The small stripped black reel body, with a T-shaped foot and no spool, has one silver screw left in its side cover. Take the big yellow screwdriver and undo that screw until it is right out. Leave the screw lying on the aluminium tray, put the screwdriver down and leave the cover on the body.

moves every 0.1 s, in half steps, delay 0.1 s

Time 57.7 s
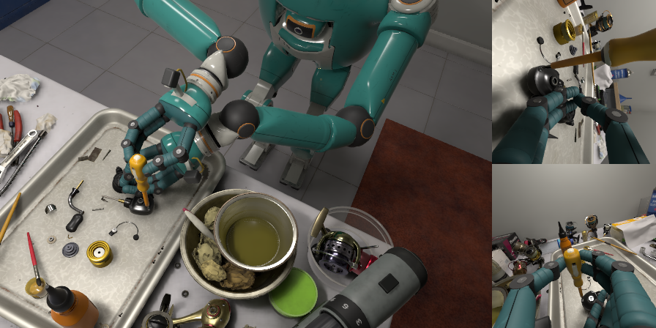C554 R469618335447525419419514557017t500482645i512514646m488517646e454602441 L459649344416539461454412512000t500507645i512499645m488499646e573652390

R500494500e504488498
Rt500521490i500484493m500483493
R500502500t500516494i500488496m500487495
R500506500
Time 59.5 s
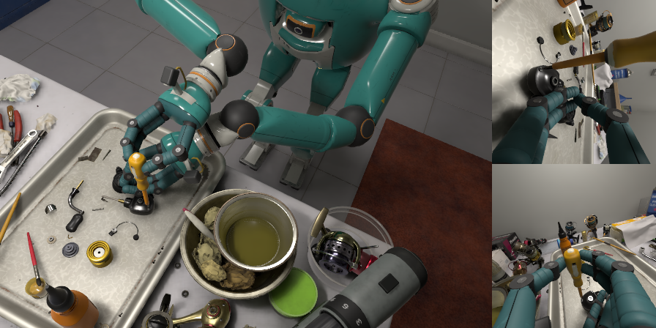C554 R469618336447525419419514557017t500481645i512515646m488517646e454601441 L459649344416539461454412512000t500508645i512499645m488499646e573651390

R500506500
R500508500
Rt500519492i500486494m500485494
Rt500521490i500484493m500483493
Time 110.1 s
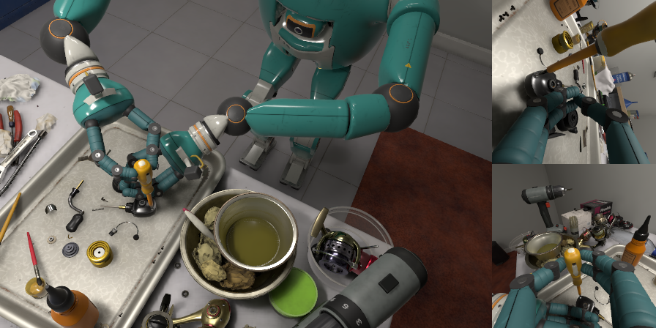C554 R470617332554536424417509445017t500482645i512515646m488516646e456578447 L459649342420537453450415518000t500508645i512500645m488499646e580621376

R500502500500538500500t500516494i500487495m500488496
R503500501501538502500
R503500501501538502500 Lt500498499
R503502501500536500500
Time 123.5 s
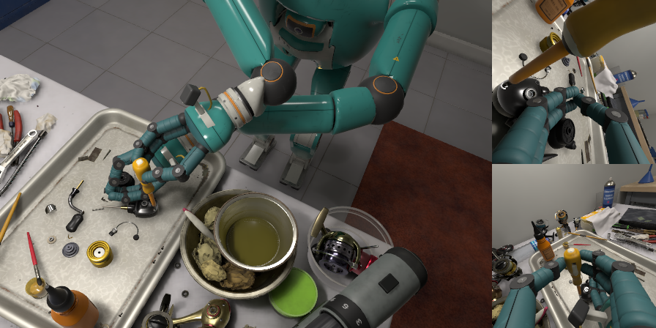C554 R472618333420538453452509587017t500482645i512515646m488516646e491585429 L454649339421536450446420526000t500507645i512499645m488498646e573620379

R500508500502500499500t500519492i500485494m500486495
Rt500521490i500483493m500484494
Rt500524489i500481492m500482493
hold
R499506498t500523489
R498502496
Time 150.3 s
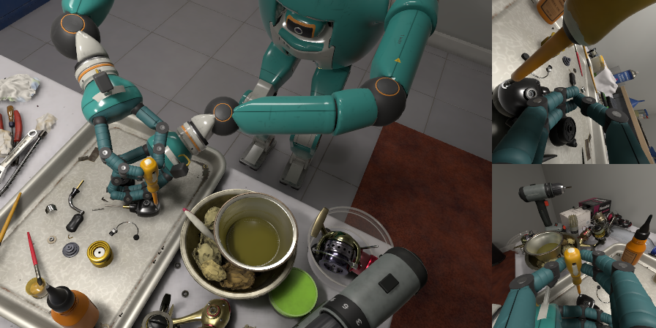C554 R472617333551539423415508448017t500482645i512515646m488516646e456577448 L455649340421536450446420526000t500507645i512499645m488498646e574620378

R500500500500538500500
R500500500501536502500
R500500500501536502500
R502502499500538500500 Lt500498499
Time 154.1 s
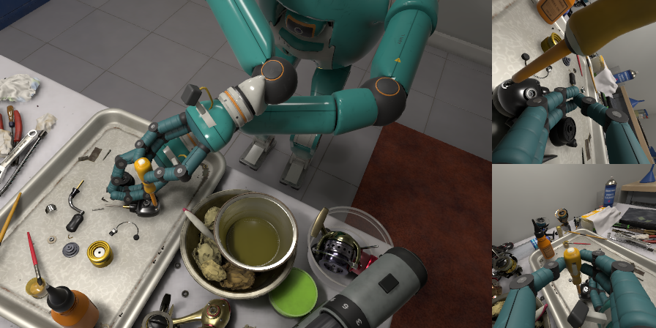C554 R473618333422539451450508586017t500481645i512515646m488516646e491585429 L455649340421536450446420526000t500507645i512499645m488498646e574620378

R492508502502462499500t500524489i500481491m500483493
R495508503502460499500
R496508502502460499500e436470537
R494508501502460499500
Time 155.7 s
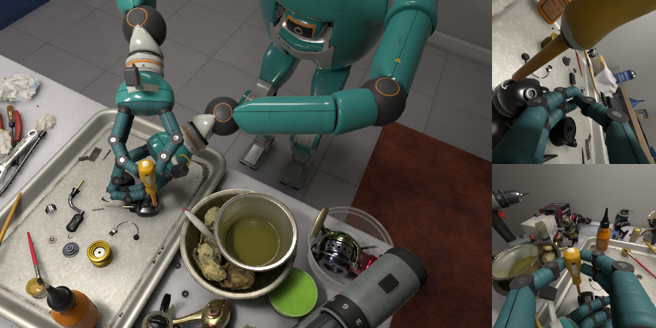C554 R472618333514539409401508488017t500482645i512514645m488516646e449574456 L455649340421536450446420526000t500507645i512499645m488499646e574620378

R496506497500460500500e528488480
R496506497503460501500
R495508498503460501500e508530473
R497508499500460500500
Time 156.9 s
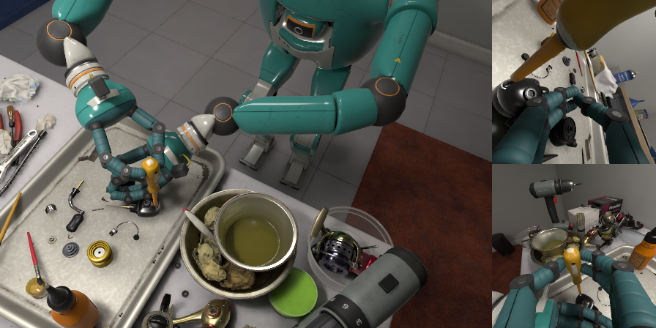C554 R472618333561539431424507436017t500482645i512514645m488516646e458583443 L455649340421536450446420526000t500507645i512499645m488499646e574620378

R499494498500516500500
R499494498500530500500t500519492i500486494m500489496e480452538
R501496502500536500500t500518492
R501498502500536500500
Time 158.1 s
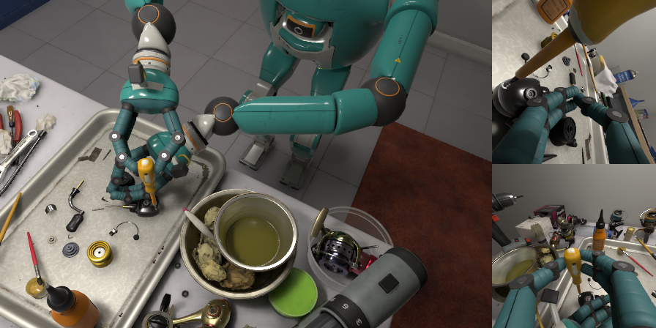C554 R472617333501539408400507502017t500481645i512515646m488516646e450573455 L455649340421536450446420526000t500507645i512499645m488498646e574620378

R504500498500538500500t500518492i500486494m500488496
R503502496500538500500t500517493m500489496
R504500498500536500500t500518492m500488496
R504502498500538500500t500517493m500489496
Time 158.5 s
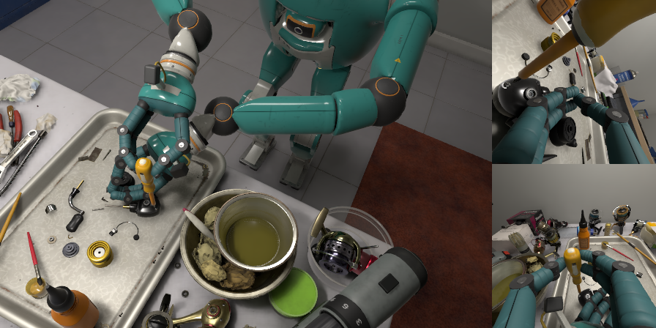C554 R472617333475539412405508530017t500482645i512515646m488516646e455574450 L455649340421536450446420526000t500507645i512499645m488498646e574620378

R504500498500538500500i500487495
R504502498500538500500t500518493i500486495m500488496e556498465
R503500496500538500500t500517493m500489496
R504500495501538502500t500519492i500485494m500487496
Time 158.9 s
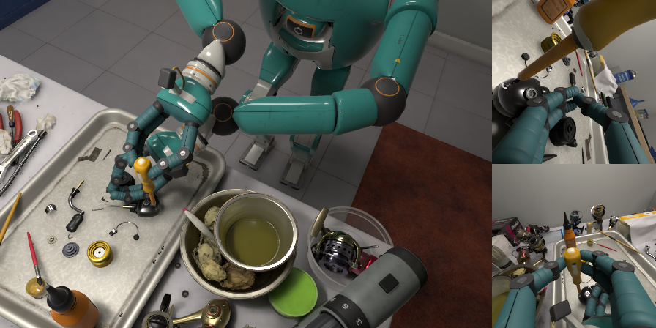C554 R472617333451539422417508556017t500482645i512515646m488516646e465574443 L455649340421536450446420526000t500507645i512499645m488498646e574620378

R504502495501538502500t500521490i500482492m500485494
R504502498500538500500t500516493i500486494m500489496
R504502498500536500500
R504502495500536500500
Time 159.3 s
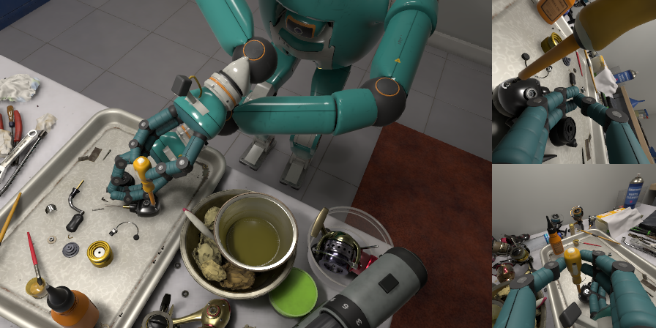C554 R472617333431540439437508577017t500482645i512515646m488516646e479577435 L455649340421536450446420526000t500507645i512499645m488498646e574620378

R504502495498528501500
R504504498501518502500
R500502500501508502500
hold
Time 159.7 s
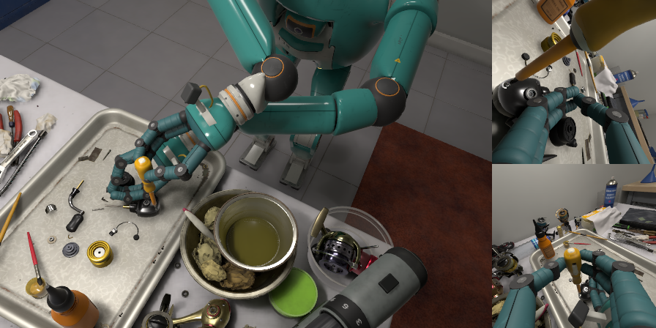C554 R473617333421540453452507587017t500482645i512515646m488516646e491584429 L455649340421536450446420526000t500507645i512499645m488498646e574620378

hold
hold
R497502499501500497500
R496502497500502496500
R496502497
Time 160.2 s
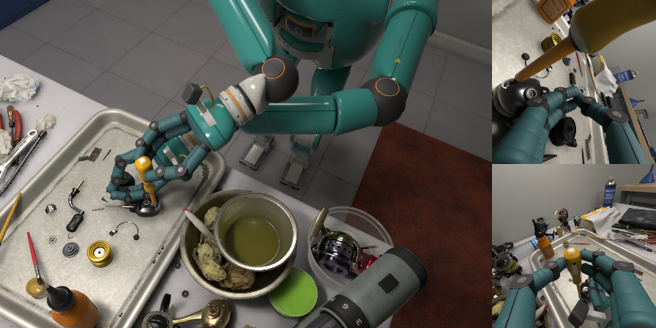C554 R473618333421540453452507587017t500482645i512515646m488516646e491584429 L455649340421536450446420526000t500507645i512499645m488498646e574620378

R499504498
R500506500
R500508500
hold
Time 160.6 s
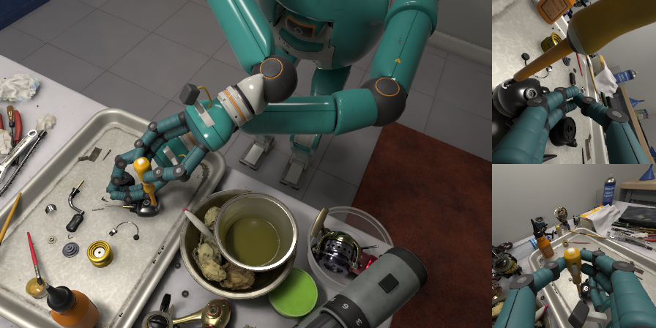C554 R472618333421541454453508588017t500482645i512515646m488516646e491585429 L455649340421536450446420526000t500507645i512499645m488498646e574620378

R499508498502496499500t500517493i500485494m500488495
R497508499502482499500t500520491i500484493m500486494
R494508501502470499500t500522490i500482492m500484494
R492508502502462499500t500523489i500481491m500483493
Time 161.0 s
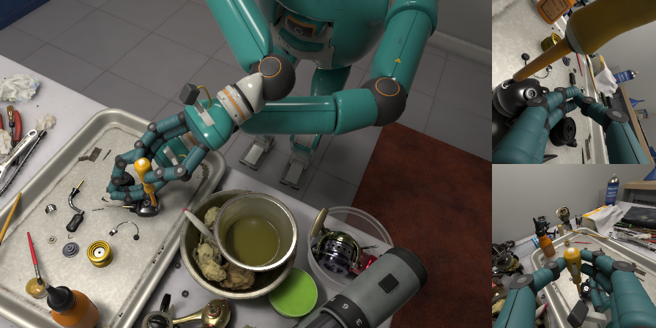C554 R472618333424540449448508585017t500482645i512515646m488516646e488583430 L455649340421536450446420526000t500507645i512499645m488498646e574620378

R495508503502460499500i500481492
R496508502502460499500
R496508500502460499500 L502510499
R494508501502460499500e442482539
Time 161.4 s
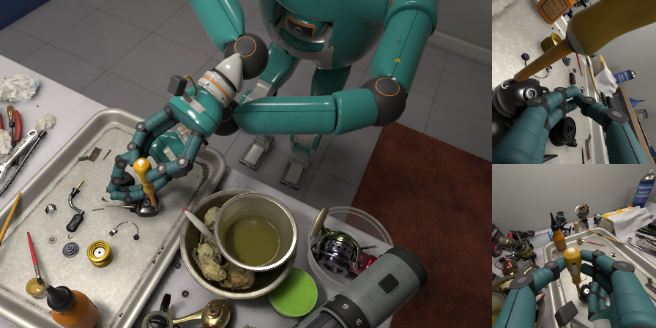C554 R472618333441540430426508567017t500482645i512515645m488516646e473576438 L455649340421536450446420526000t500507645i512499645m488499646e574620378

R495508503502460499500
R496508502502460499500
R494508501502460499500
R494508501502460499500
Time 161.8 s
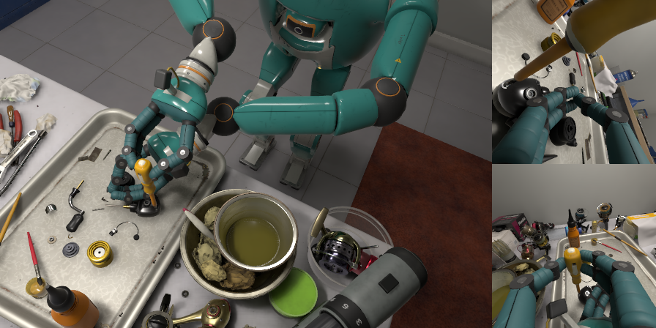C554 R472618333464540416410508542017t500482645i512515645m488516646e460574446 L455649340421536450447420527000t500507645i512499645m488499646e574620378

R496508500502460499500
R495508498502460499500
R495508498503460501500
R496510500503460501500e491488516
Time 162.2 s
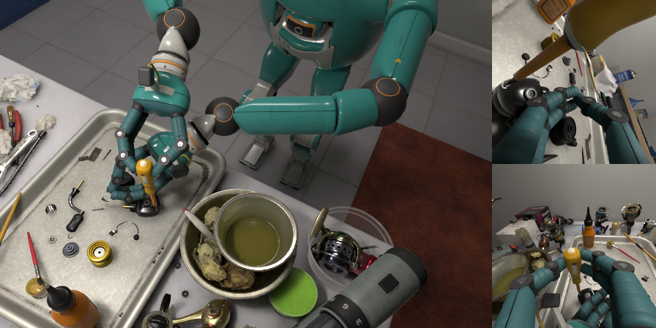C554 R471618333490540409401508515017t500482645i512515645m488516646e451575453 L455649340421536450447420527000t500507645i512499645m488499646e574620378

R497510499502460499500e511472508
R496510497502460499500
R494508497500460500500e546464484
R495506498500460500500e530492479
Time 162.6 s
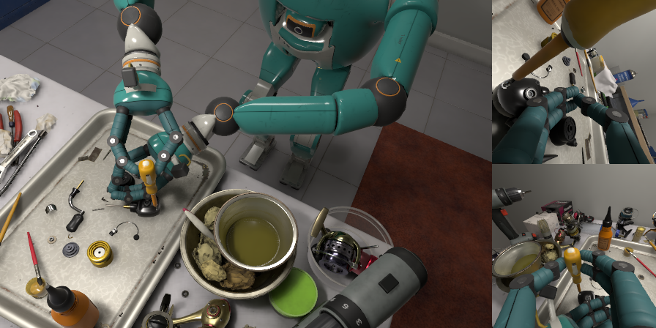C554 R472618333517541410401508485017t500482645i512515645m488516646e454569455 L455649340421536450447420527000t500507645i512499645m488499646e574620378

R496506500502460499500e509518479
R499506498503460501500e498538476
R499506498501460502500
R499506498500460500500e499562464
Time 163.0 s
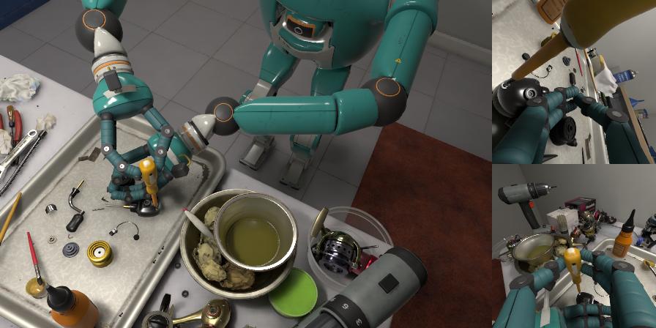C554 R472618333542541419410508457017t500482645i512515645m488516646e457571450 L455649340421536450446420526000t500507645i512499645m488499646e574620378

R498508496502462499500
R497508499503476501500
hold
hold
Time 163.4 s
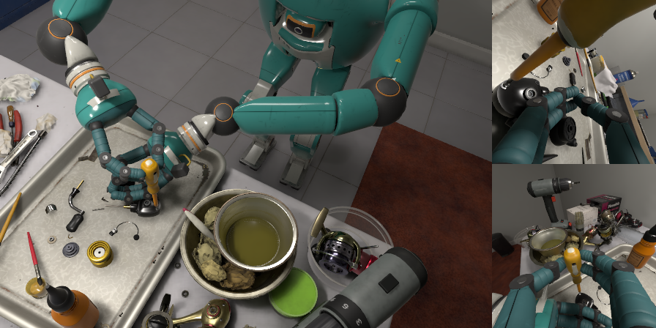C554 R472618333561541432423507436017t500482645i512515645m488516646e458583443 L455649340421536450446420526000t500507645i512499645m488499646e574620378

L499510498
hold
R500502500
R502496499500502500500
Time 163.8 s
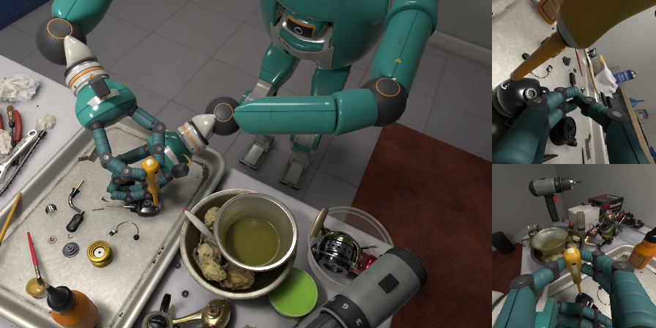C554 R472618333561541432424507436017t500482645i512515645m488516646e458583443 L455649340421536450446420526000t500507645i512499645m488499646e574620378

R502494499500516500500
R500494500500530500500t500518493i500485494m500488496
R499496503500536500500i500486494
R498500501500538500500t500516494i500487495m500489497
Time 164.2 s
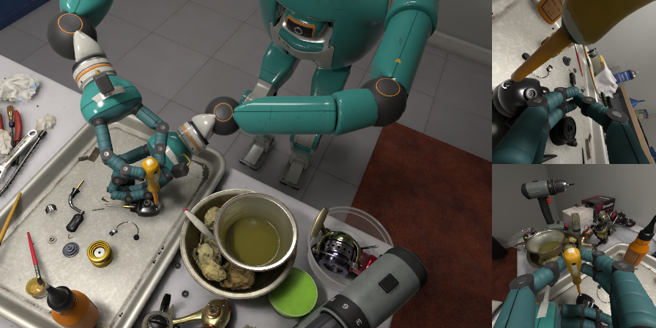C554 R472617333553541426417507445017t500482645i512515646m488516646e457576447 L455649340421536450446420526000t500507645i512499645m488498646e574620378

R500500500500538500500m500489496
R501500502500538500500
R503500501500538500500t500517493
R500502500501538502500
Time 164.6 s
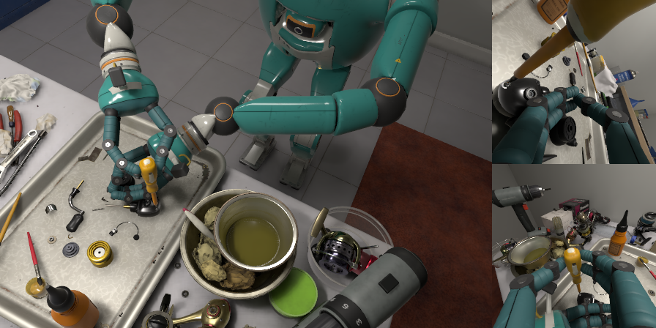C554 R472617333530540414405508471017t500481645i512515646m488516646e455569454 L455649340421536450446420526000t500507645i512499645m488498646e574620378

R501502497501536502500
R502500499500536500500e490514499
R502502499500538500500e488528491
R500502500500538500500e496528484
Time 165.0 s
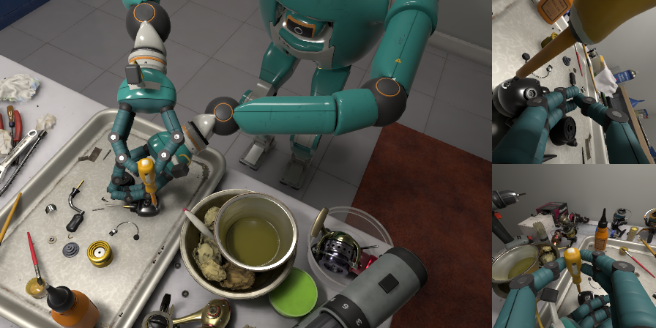C554 R472617333504541409400508498017t500482645i512515646m488516646e453569455 L455649340421536450446420526000t500507645i512499645m488498646e574620378

R502502499500538500500
R502500499500538500500
R504500498500538500500t500518492i500486494m500488495
R503500496500538500500
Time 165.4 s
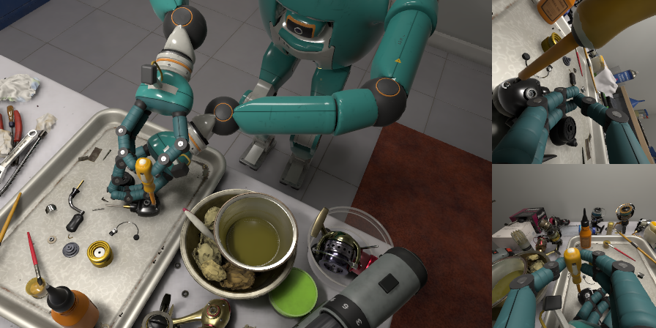C554 R472617333478541411404508527017t500482645i512515646m488516646e456572451 L455649340421536450446420526000t500507645i512499645m488498646e574620378

R503502496500538500500
R504502498500538500500t500516493i500487495m500489496
R504502498501538502500
R503502496501536502500
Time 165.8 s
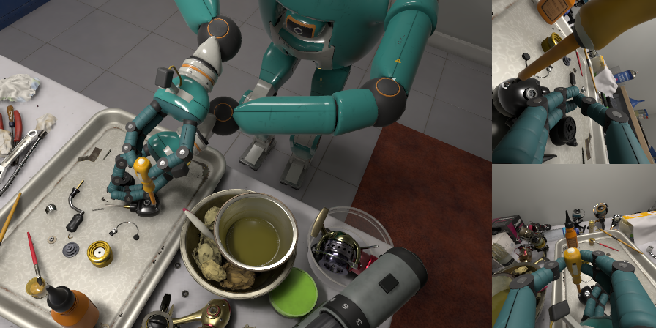C554 R472617333454541421416508553017t500482645i512515646m488516646e466572443 L455649340421536450446420526000t500507645i512499645m488498646e574620378

R504500495500536500500
R503500496500538500500
R505500497500538500500
R505502497498536501500
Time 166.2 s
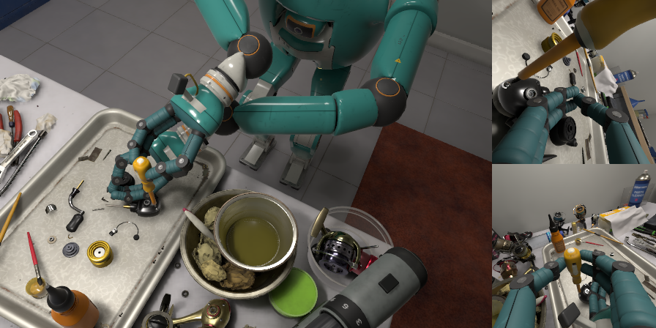C554 R472617333434541437434508575017t500482645i512515646m488516646e479576435 L455649340421536450446420526000t500507645i512499645m488498646e574620378

R503502496499528503500
R501504497501518502500
hold
R500502500500502500500
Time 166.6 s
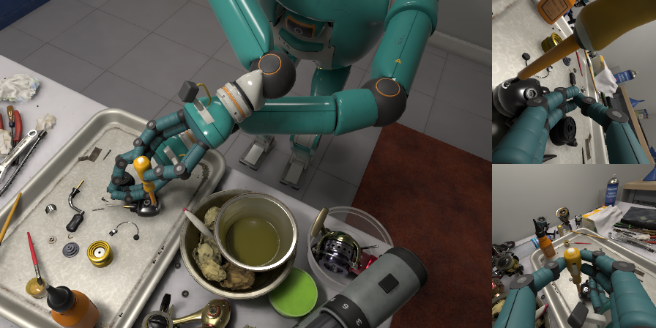C554 R472617333422541453451507587017t500482645i512515646m488516646e491583430 L455649340421536450446420526000t500507645i512499645m488498646e574620378

hold
hold
R501500497
R504502498
R502504499
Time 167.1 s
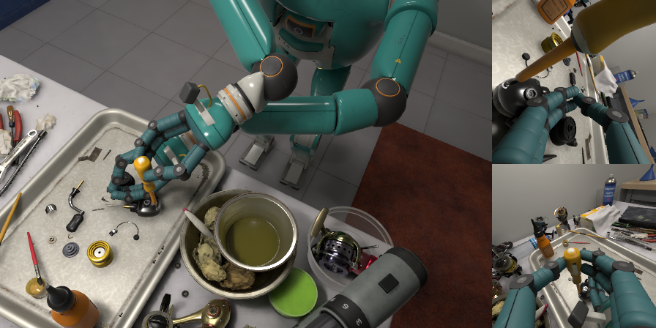C554 R472617333422541454452508588017t500482645i512515646m488516646e492584429 L455649340421536450446420526000t500507645i512499645m488498646e574620378

R500506500
R499506498
R499506498
R499508498
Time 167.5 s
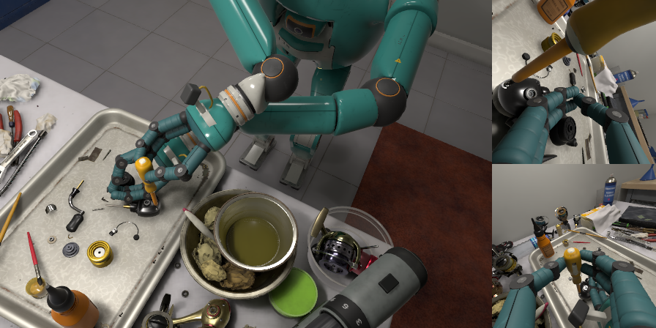C554 R473618333422541453452508587017t500482645i512515646m488516646e492584429 L455649340421536450446420526000t500507645i512499645m488498646e574620378

R499508498500498500500t500518493i500486495m500488496
R497508499500484500500t500520491i500484493m500486494
R496508502502468499500t500522490i500482492m500484494
R493508504502462499500t500523489i500481492m500483493e430456534
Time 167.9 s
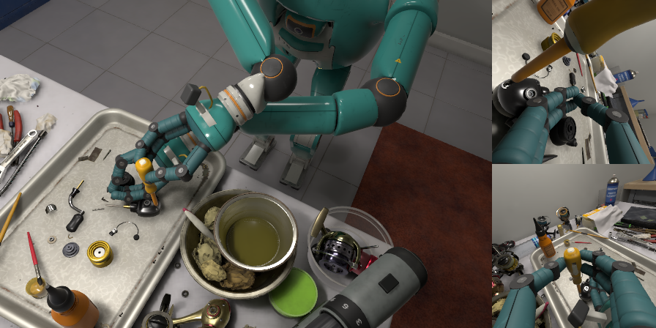C554 R473618333424540449448508585017t500482645i512515646m488516646e489582430 L455649340421536450446420526000t500507645i512499645m488498646e574620378

R494508501501462497500e432464538
R494508501501460497500e433472537
R494508501502460499500
R495508503502460499500
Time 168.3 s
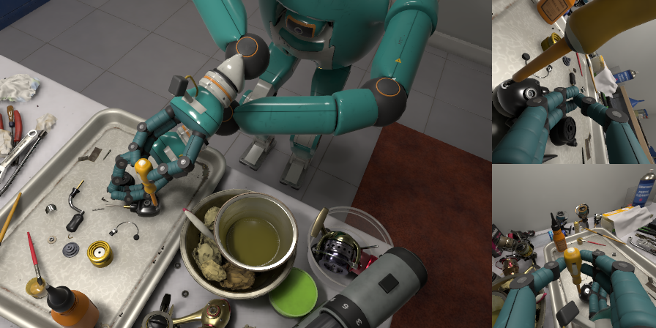C554 R472618333441540430426508567017t500482645i512515646m488516646e474574438 L455649340421536450446420526000t500507645i512499645m488498646e574620378

R496508500502460499500
R494508501502460499500
R494508501502460499500
R496508500502460499500
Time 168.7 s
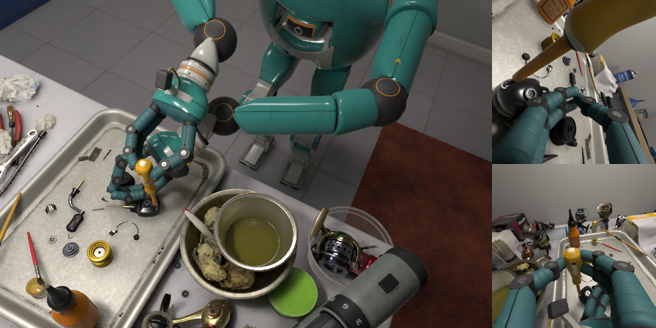C554 R472618333464540416410508543017t500482645i512515646m488516646e462572446 L455649340421536450446420526000t500507645i512499645m488499646e574620378

R496508500502460499500
R496508500502458499500
R496510500503458501500
R495510498503460501500
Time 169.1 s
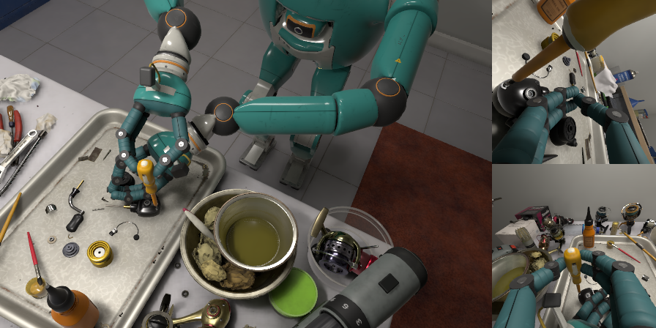C554 R472618333490541409401508514017t500482645i512515646m488516646e452574453 L455649340421536450446420526000t500507645i512499645m488499646e574620378

R495510498502460499500
R495510498499460498500
R495508498500460500500e541468484
R495506498500460500500e532488480
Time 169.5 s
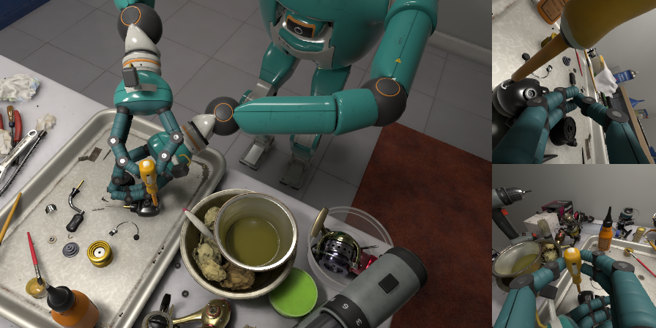C554 R472618333517540410401508485017t500482645i512515646m488516646e453570455 L455649340421536450446420526000t500507645i512499645m488499646e574620378

R497506499502460499500e513516477
R496506497502460499500e498538476
R496506497503460501500e494552473
R499506498503460501500
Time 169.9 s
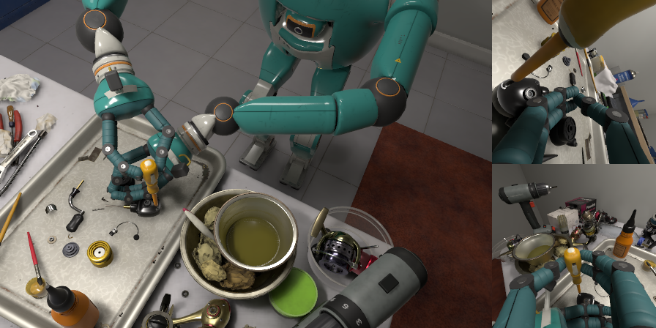C554 R472618333543540419410508457017t500482645i512515646m488516646e457571450 L455649340421536450446420526000t500507645i512499645m488499646e574620378

R499508498500464500500
R500508500500478500500
hold
hold
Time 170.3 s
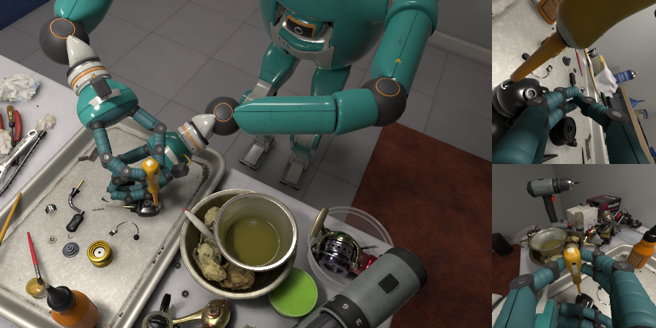C554 R472618333560541431423507437017t500482645i512515646m488516646e458582443 L455649340421536450446420526000t500507645i512499645m488499646e574620378

R499508498502498499500
hold
hold
R500502500
